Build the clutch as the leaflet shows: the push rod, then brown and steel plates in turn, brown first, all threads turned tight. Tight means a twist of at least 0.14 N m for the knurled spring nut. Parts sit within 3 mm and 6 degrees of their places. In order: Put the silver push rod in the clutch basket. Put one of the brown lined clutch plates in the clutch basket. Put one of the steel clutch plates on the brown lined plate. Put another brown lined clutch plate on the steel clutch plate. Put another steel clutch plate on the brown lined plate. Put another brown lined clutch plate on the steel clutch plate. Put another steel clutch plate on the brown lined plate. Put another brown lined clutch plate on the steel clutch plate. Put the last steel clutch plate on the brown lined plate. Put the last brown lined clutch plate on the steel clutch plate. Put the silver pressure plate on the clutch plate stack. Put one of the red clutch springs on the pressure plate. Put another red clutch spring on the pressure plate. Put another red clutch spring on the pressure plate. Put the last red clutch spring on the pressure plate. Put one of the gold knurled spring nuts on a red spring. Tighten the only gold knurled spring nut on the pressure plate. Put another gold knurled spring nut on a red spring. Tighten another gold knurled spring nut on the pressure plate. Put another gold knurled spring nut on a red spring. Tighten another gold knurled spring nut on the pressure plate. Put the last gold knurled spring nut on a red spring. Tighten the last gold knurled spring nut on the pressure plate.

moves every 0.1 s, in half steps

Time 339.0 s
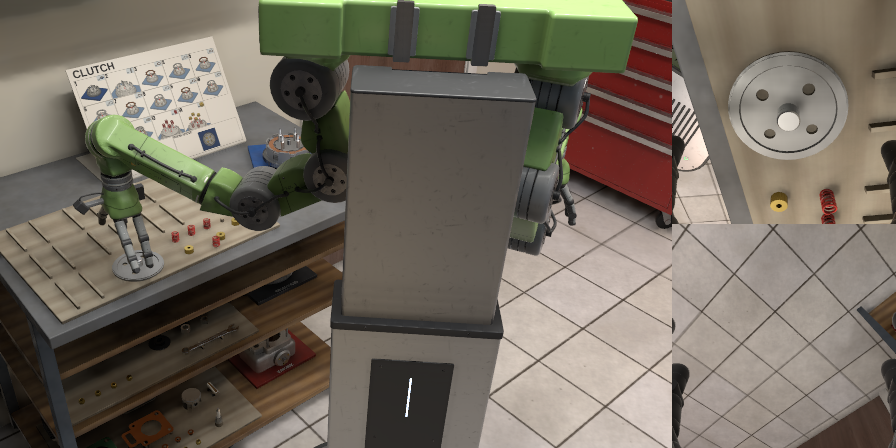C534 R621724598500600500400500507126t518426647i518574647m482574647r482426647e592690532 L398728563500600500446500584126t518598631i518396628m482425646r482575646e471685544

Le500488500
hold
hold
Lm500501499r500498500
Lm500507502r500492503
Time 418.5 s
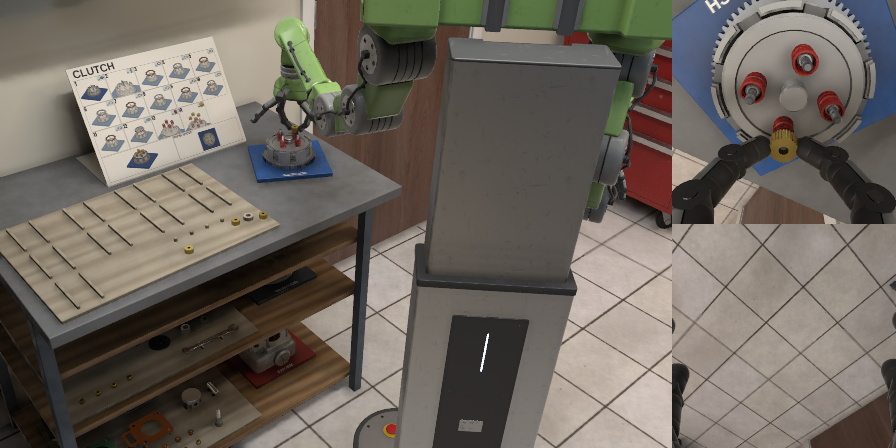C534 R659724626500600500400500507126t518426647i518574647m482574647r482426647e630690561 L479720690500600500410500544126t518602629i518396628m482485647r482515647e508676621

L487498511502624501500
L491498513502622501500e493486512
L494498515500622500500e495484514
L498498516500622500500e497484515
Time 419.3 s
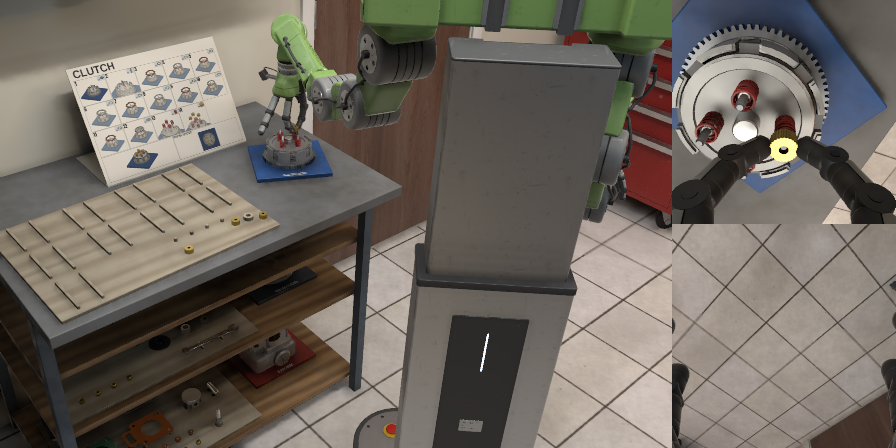C534 R659724626500600500400500507126t518426647i518574647m482574647r482426647e630690561 L477721697500600500560500580126t518602629i518396628m482485647r482515647e506669626

L516498509500622500500
L518498506503620500500
L519498501501608498500
L516498499500590500500
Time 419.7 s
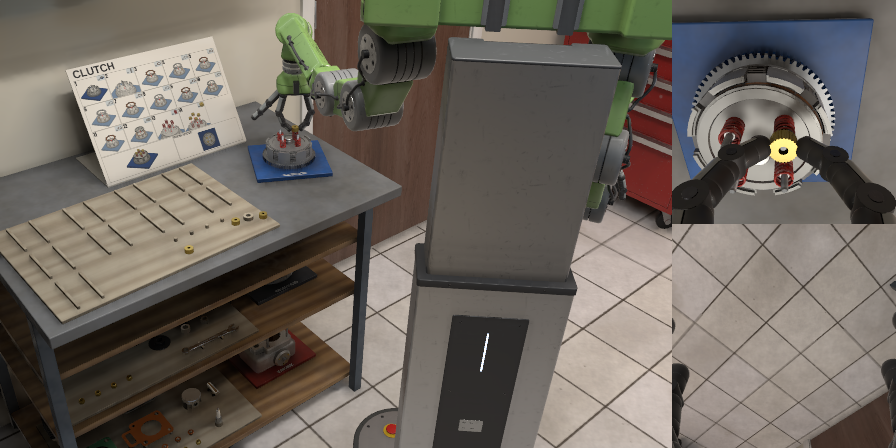C534 R659724626500600500400500507126t518426647i518574647m482574647r482426647e630690561 L480721699500600500598500518126t518602629i518396628m482485647r482515647e508666627

L510498497500554500500
hold
hold
hold
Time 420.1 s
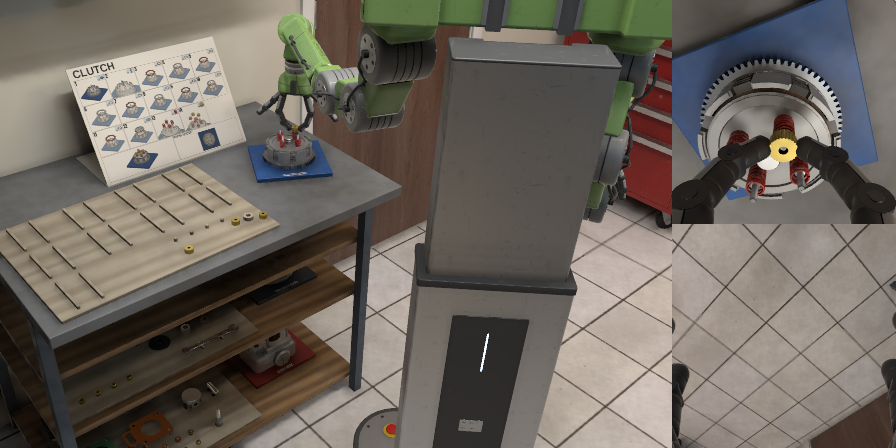C534 R659724626500600500400500507126t518426647i518574647m482574647r482426647e630690561 L481721699500600500599500485126t518602629i518396628m482485647r482515647e508666627

L502498497500500500500m500493500r500507500
Lm500494499r500506499
hold
Lm500493499r500508499
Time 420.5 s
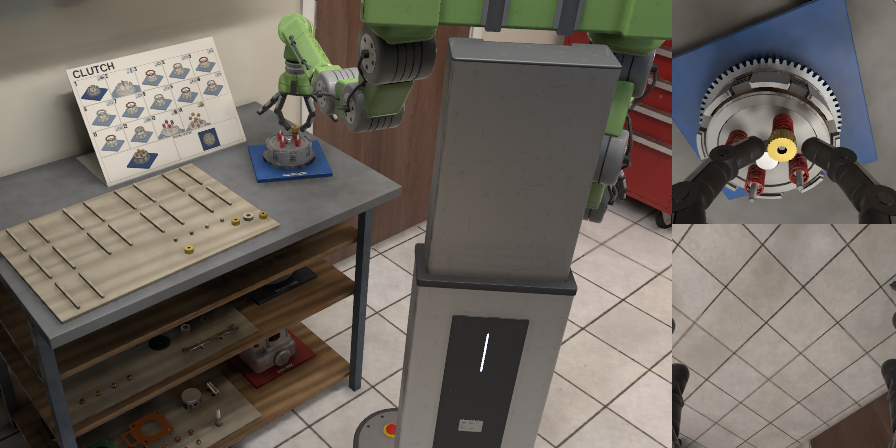C534 R659724626500600500400500507126t518426647i518574647m482574647r482426647e630690561 L481721698500600500599500485126t518602629i518396628m482479646r482521647e509666626

Lm500492500r500508500
hold
hold
hold
hold
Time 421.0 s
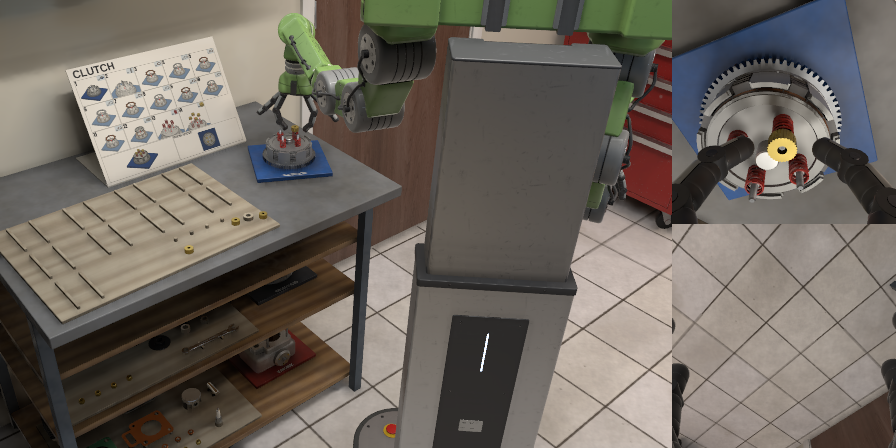C534 R659724626500600500400500507126t518426647i518574647m482574647r482426647e630690561 L481721698500600500599500485126t518603629i518396628m482472646r482528647e509666627

L498488499500486500500
L496478499500472500500t500499501
L494480498502460501500
L492492497502448501500
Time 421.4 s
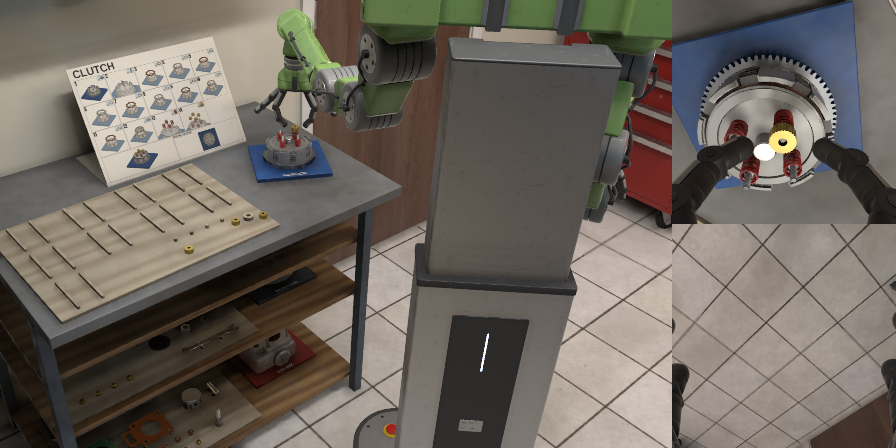C534 R659724626500600500400500507126t518426647i518574647m482574647r482426647e630690561 L481718699500600500600500498126t518602629i518396628m482472646r482528647e508665627

L490500493500420500500
L486498492500394500500
L484498488500380500500
L486498485500378500500
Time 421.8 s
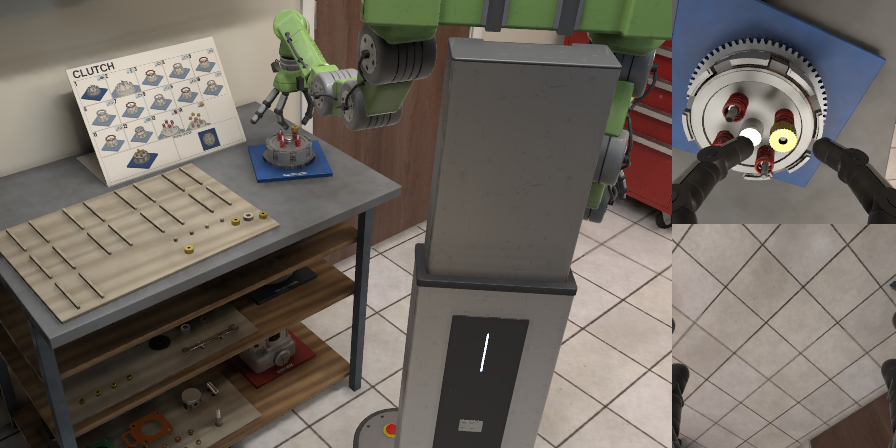C534 R659724626500600500400500507126t518426647i518574647m482574647r482426647e630690561 L478718697500600500576500565126t518602630i518396628m482472646r482528647e507667627

L491498481500378500500
L495498479500376500500
L498498479500376500500
L502498480500378500500
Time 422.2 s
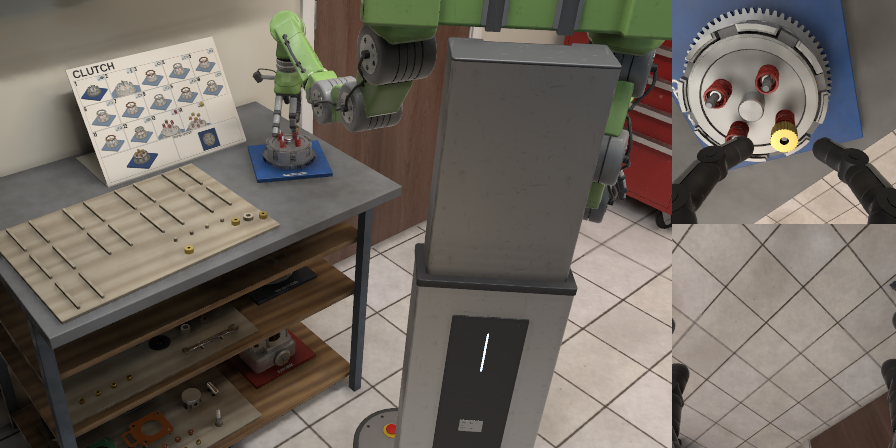C534 R659724626500600500400500507126t518426647i518574647m482574647r482426647e630690561 L476718694500600500499500600126t518602630i518396628m482472646r482528647e506671624

L507498480500378500500
L510500483500376500500
L513500485500376500500
L517498487498378499500
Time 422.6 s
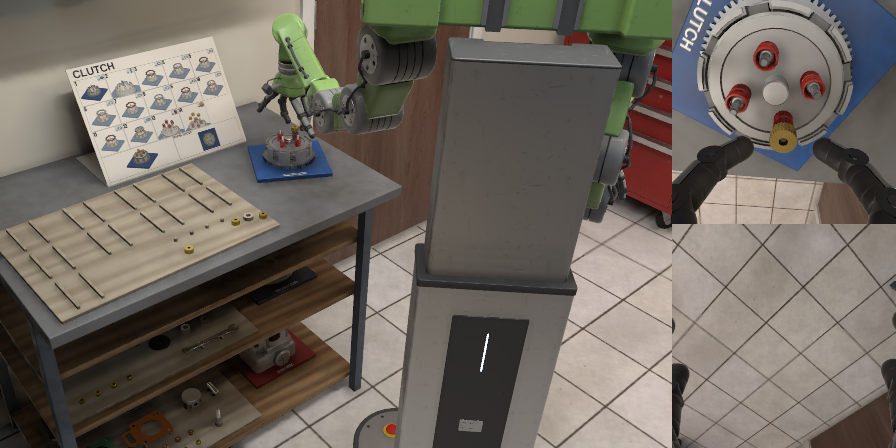C534 R659724626500600500400500507126t518426647i518574647m482574647r482426647e630690561 L478718691500600501422499563126t518602630i518396628m482472646r482528647e508676622

L519496491498378499500
L519498494500378500500
L520498500500376500500
L519498501501376498500
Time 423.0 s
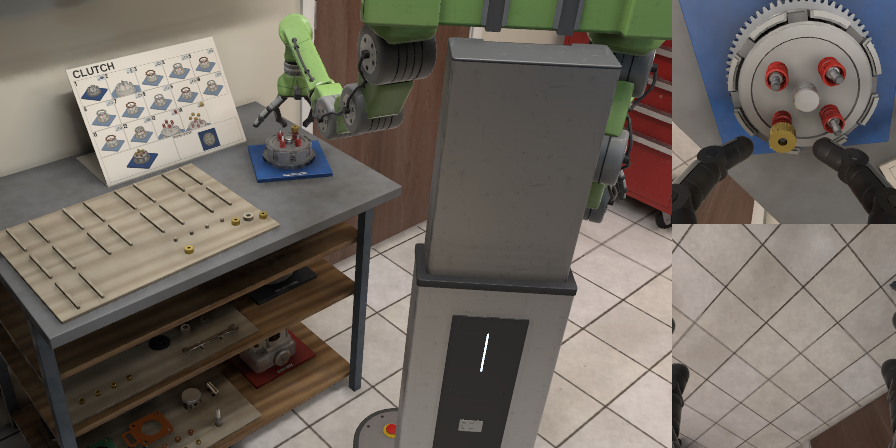C534 R659724626500600500400500507126t518426647i518574647m482574647r482426647e630690561 L481718690499600500400499491126t518602630i518396628m482472646r482528647e509678621

L517498507501378498500
L516500509500378500500
L512498514500378500500
L509498514500376500500
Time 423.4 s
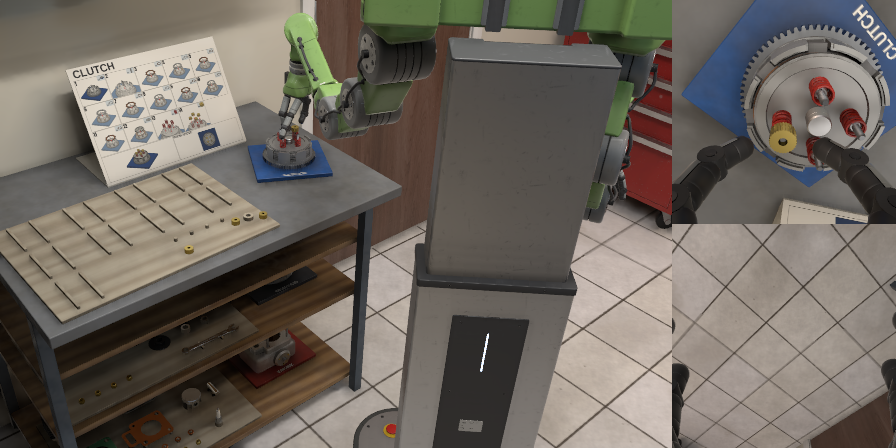C534 R659724626500600500400500507126t518426647i518574647m482574647r482426647e630690561 L484718692499600500452500412126t518602630i518396628m482472646r482528647e510679623

L505498516501376498500
L501496516501376498500
L497496515500378500500
L493498512500380500500
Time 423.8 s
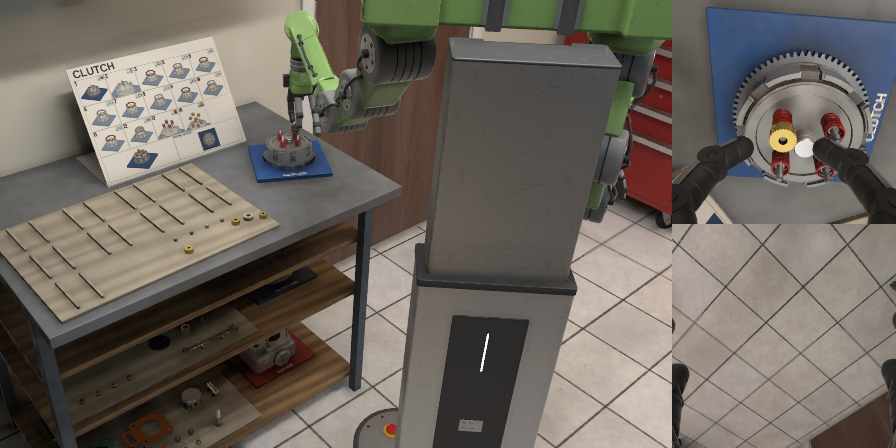C534 R659724626500600500400500507126t518426647i518574647m482574647r482426647e630690561 L485718696500600500537499407126t518602630i518396628m482472646r482528647e510677626

L492500511502392501500
L491502509502410501500
L495508504502446501500
L498514499
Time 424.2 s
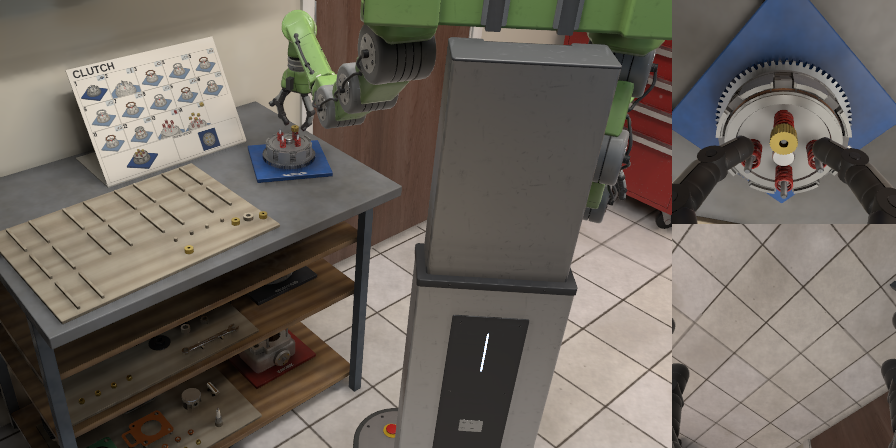C534 R659724626500600500400500507126t518426647i518574647m482574647r482426647e630690561 L483719698500600500584500446126t518602630i518396628m482472646r482528647e509675628

hold
L502502497501500498500
hold
hold
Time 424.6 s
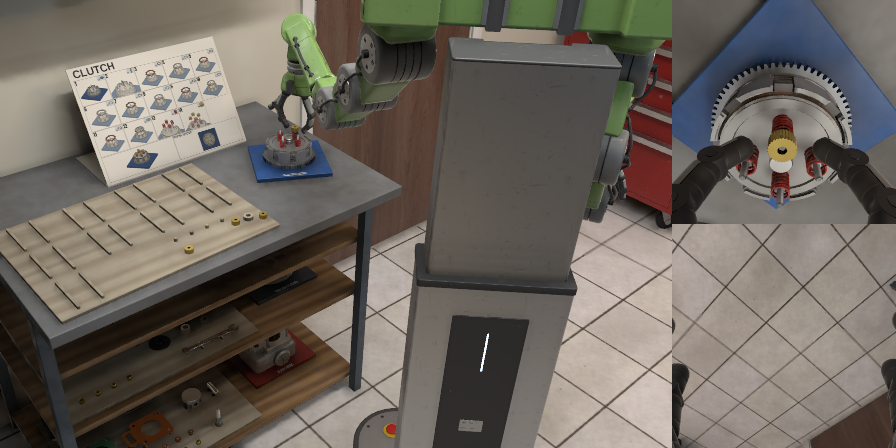C534 R659724626500600500400500507126t518426647i518574647m482574647r482426647e630690561 L483721698500600500585500448126t518602630i518396628m482472646r482528647e509676627

Lm500508500r500492500
Lm500506501r500493501
Lm500507501r500493501
Lm500507500r500492500
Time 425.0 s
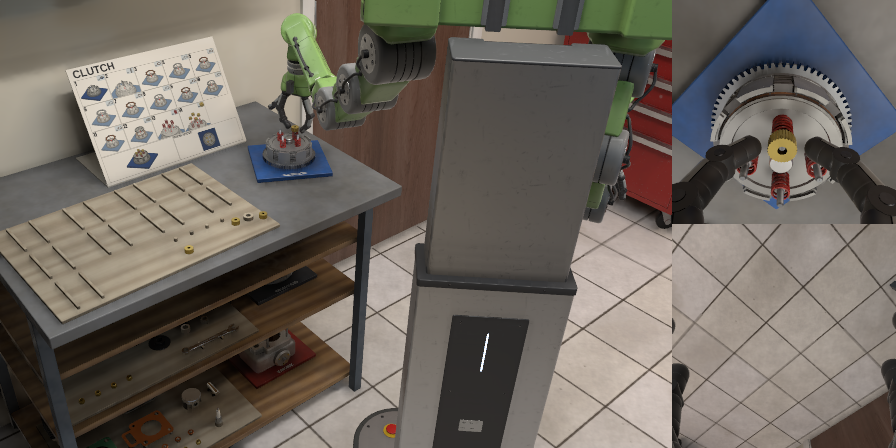C534 R659724626500600500400500507126t518426647i518574647m482574647r482426647e630690561 L483721698501600500585500448126t518602630i518396628m482478647r482522647e509676627

Lm500508500r500491499
Lm500507499
Lm500506500
Lm500509498r500494499
Lm500510498r500491499
Lt500501499m500512496r500490497
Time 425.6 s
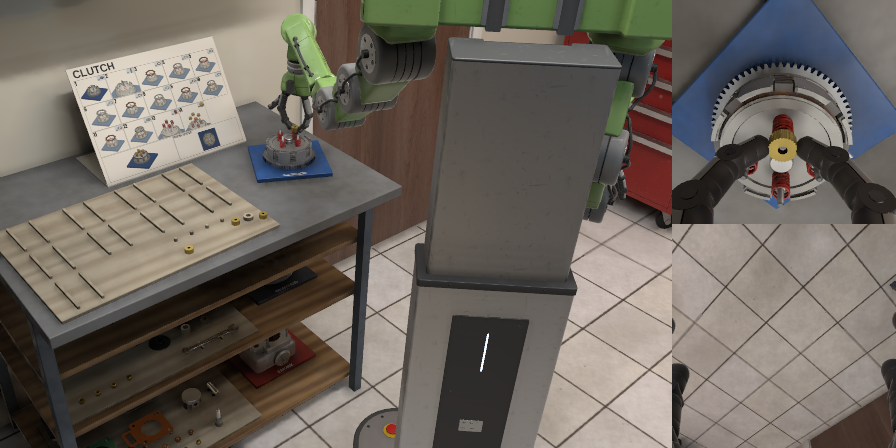C534 R659724626500600500400500507126t518426647i518574647m482574647r482426647e630690561 L483720698500600500585500448126t518602630i518396628m482484648r482516648e509676627

Lm500513495r500488496
Lr500487495
L502500497500506500500
L505500494499534502500
L507498490500568503500
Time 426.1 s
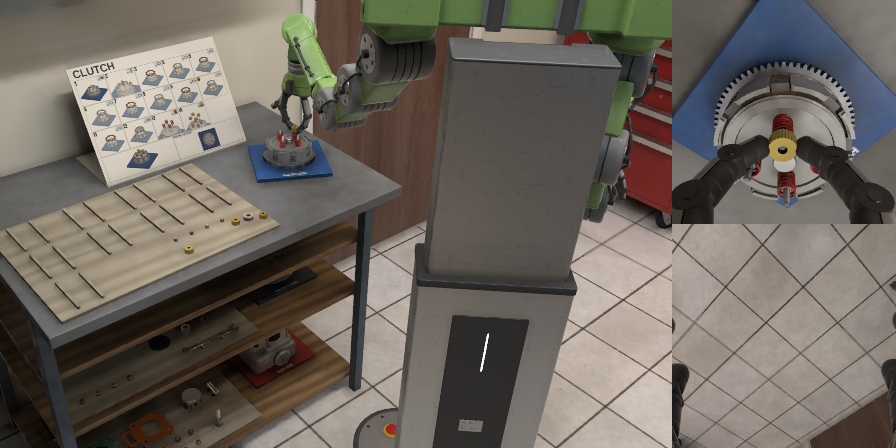C534 R659724626500600500400500507126t518426647i518574647m482574647r482426647e630690561 L483721697500600500576500435126t518602629i518396628m482484648r482515648e509676627

L509498487502598501500
L509498484500614500500
L507498480500620500500
L502498480500624500500
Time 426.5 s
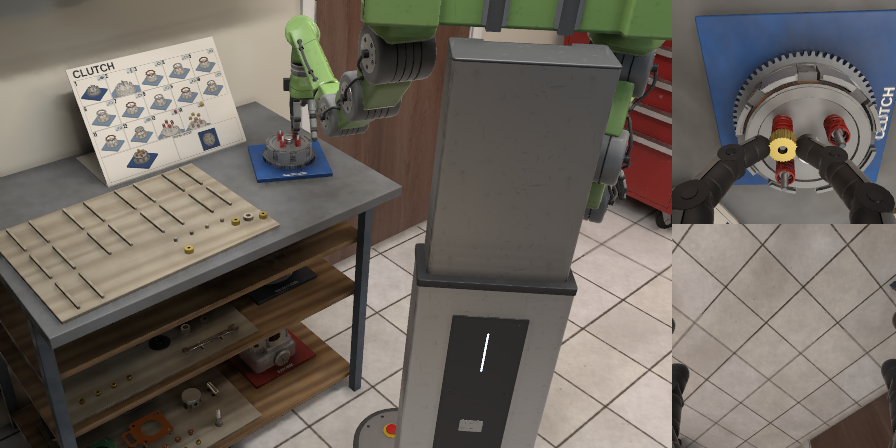C534 R659724626500600500400500507126t518426647i518574647m482574647r482426647e630690561 L485721694500600501506501400126t518603629i518396628m482484648r482515648e510679624

L498500479498624499500
L494498481497624500500
L490498483499624502500
L489498485500624500500
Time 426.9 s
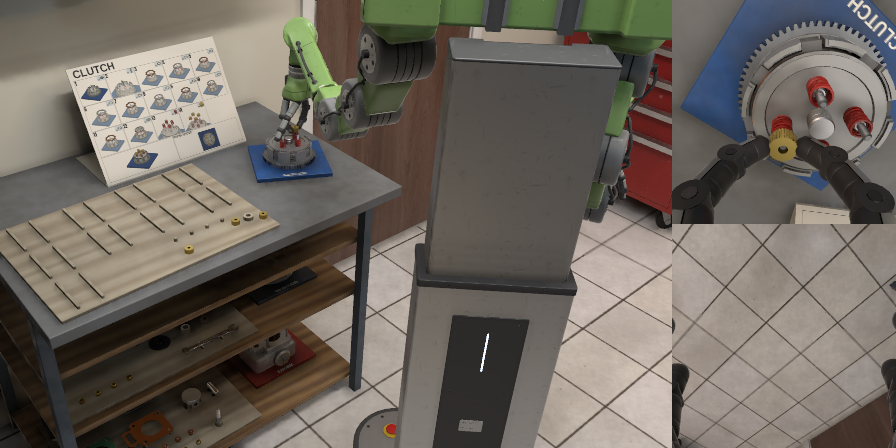C534 R659724626500600500400500507126t518426647i518574647m482574647r482426647e630690561 L483721691500600500427500432126t518602629i518396628m482484648r482515648e510680622

L485498487500622500500
L484498491500622500500e494498498
L484498495499624502500e493496502
L483498500499624502500e492492504
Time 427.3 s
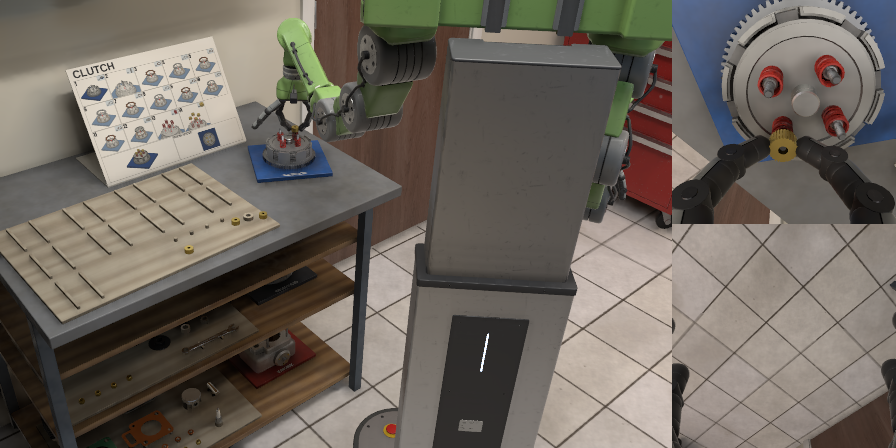C534 R659724626500600500400500507126t518426647i518574647m482574647r482426647e630690561 L480721690500600500401500513126t518602629i518396628m482484647r482515648e509679621

L482498504500624500500e490488507
L485498507500624500500
L487498511500624500500
L491498513502622501500
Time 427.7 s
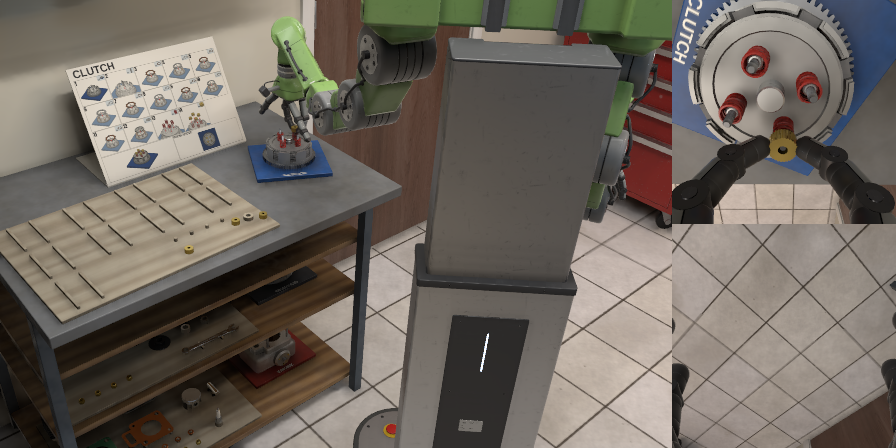C534 R659724626500600500400500507126t518426647i518574647m482574647r482426647e630690561 L477721692500600500447501585126t518603629i518396628m482484647r482515648e507676623

L494498515502622501500
L498498516502622501500
L503498517500624500500
L507498515500624500500
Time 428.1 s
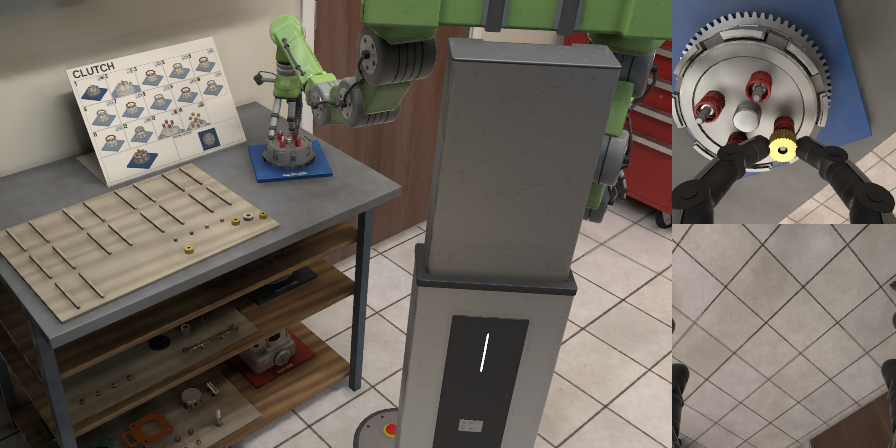C534 R659724626500600500400500507126t518426647i518574647m482574647r482426647e630690561 L476721696500600499531500595126t518602629i518396628m482484647r482515648e506672625

L511498513502622501500
L512498511502622501500
L516498509502624501500
L518498506500620500500
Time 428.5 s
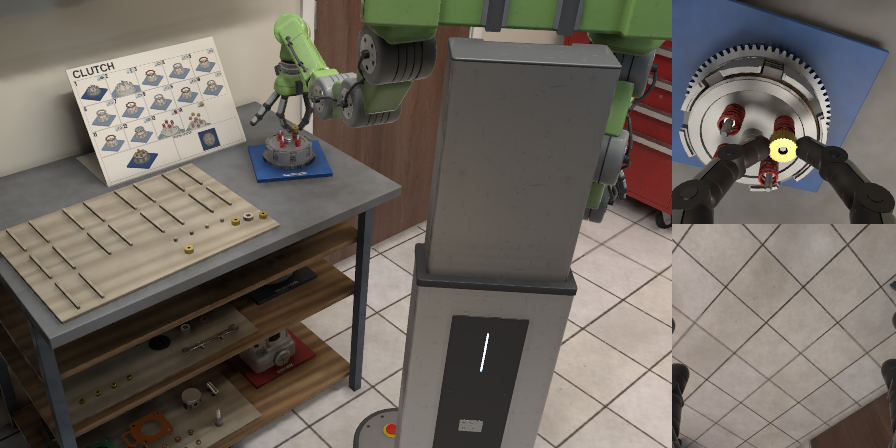C534 R659724626500600500400500507126t518426647i518574647m482574647r482426647e630690561 L479721698500600500593500537126t518602629i518396628m482484647r482515648e507669627

L517498500500608500500
L514498498500590500500
L510498497500554500500
L504498498500520500500
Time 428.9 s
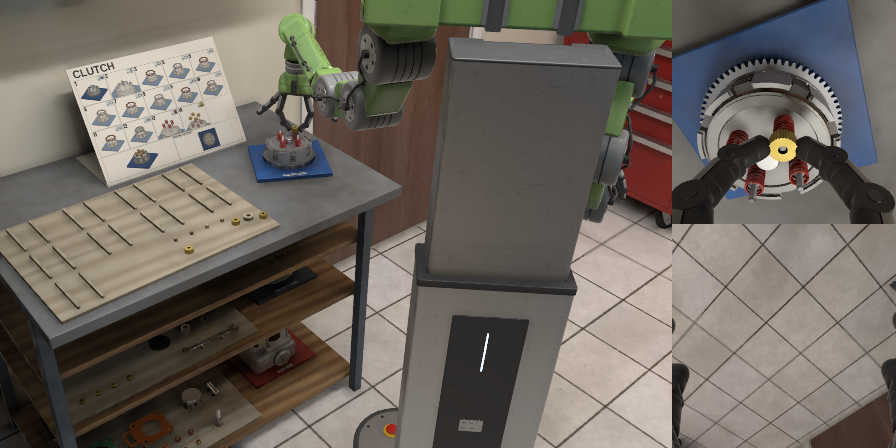C534 R659724626500600500400500507126t518426647i518574647m482574647r482426647e630690561 L481721699499600500599501486126t518602629i518396628m482484647r482515648e509668627

hold
L500498497
Lm500492500r500508500
Lm500494499r500506499
Lr500506499
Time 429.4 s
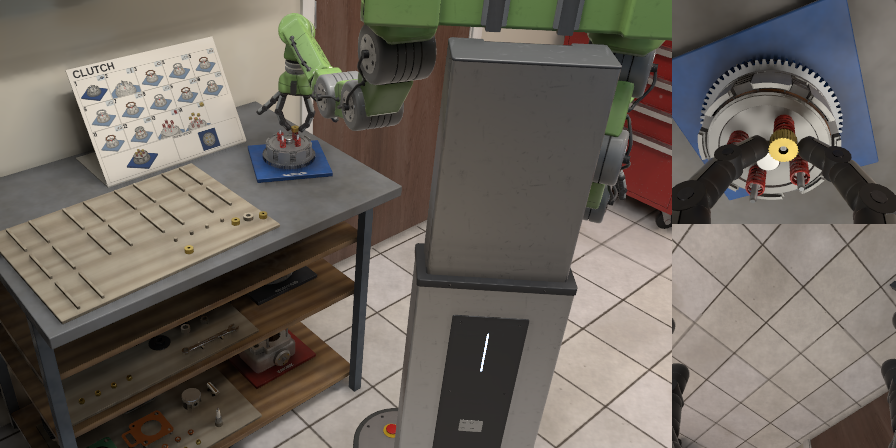C534 R659724626500600500400500507126t518426647i518574647m482574647r482426647e630690561 L481721699500600500599500485126t518602629i518396628m482481647r482519647e509668627

Lm500492500r500507500
Lm500492500r500508500
Lm500494500
hold
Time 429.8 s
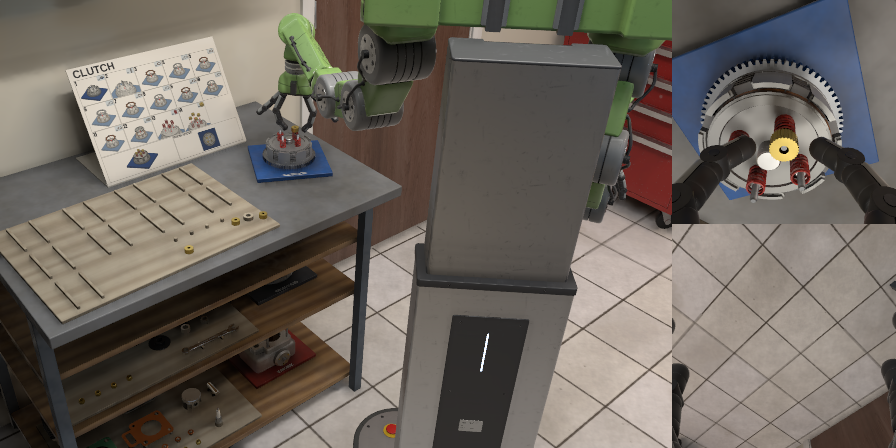C534 R659724626500600500400500507126t518426647i518574647m482574647r482426647e630690561 L481721699500600500599500486126t518603629i518396628m482473647r482527647e508668627

hold
hold
Lt500499501
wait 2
L500488497500488500500
L497480498500474500500
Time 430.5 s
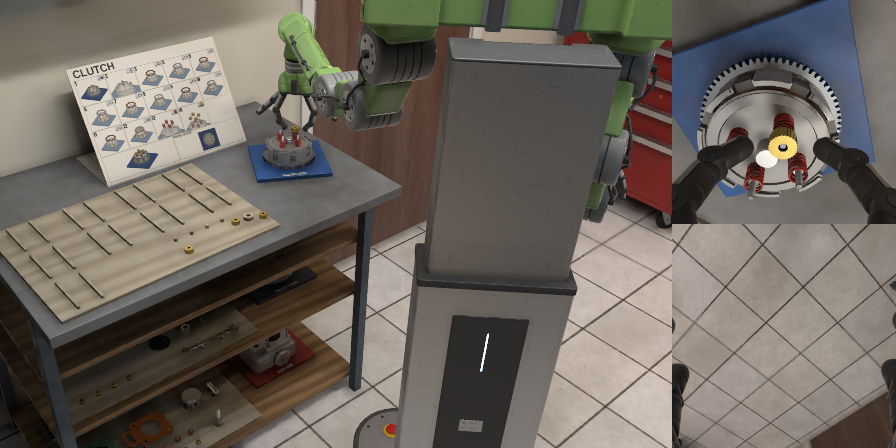C534 R659724626500600500400500507126t518426647i518574647m482574647r482426647e630690561 L481720698500600500599500488126t518602630i518396628m482472647r482528647e508668627

L494482498500460500500
L492492497500446500500
L489496495500420500500
L486498492502394501500
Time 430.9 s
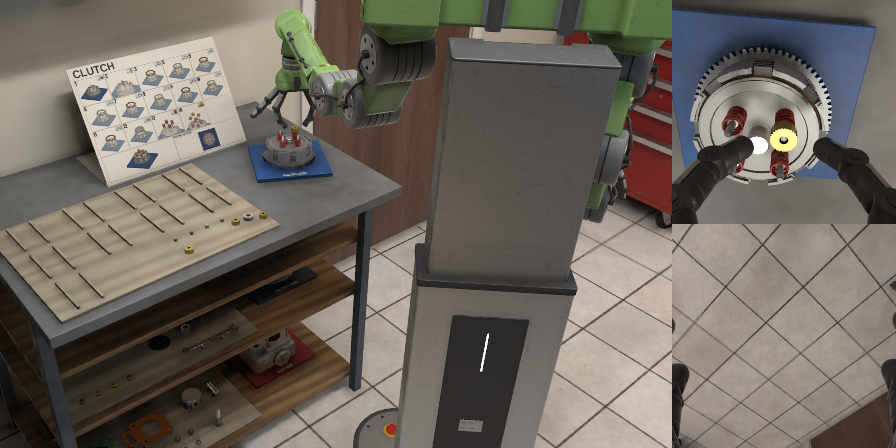C534 R659724626500600500400500507126t518426647i518574647m482574647r482426647e630690561 L479718698500600500593500537126t518602630i518396628m482472647r482528647e507668627

L487500488502380501500
L488498486500378500500
L490496483500376500500
L494498481500376500500
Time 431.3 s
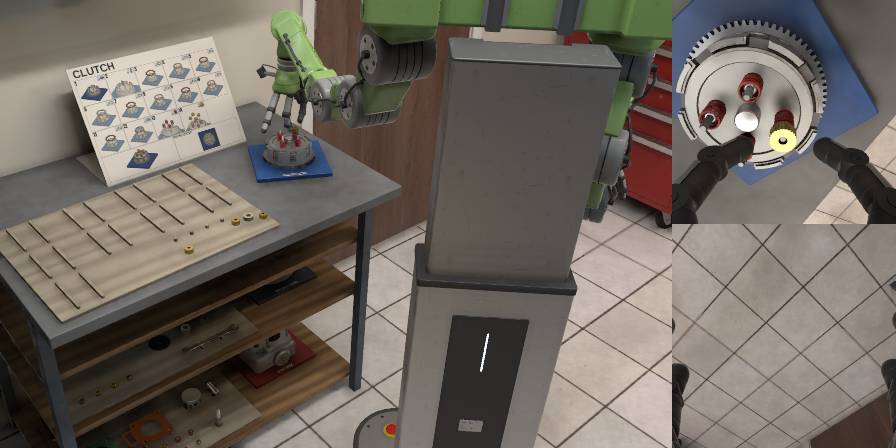C534 R659724626500600500400500507126t518426647i518574647m482574647r482426647e630690561 L476718696500600500531500595126t518602630i518396628m482472647r482528647e506670626

L498500479500378500500
L502500480500378500500
L507498480500376500500
L511498481500378500500
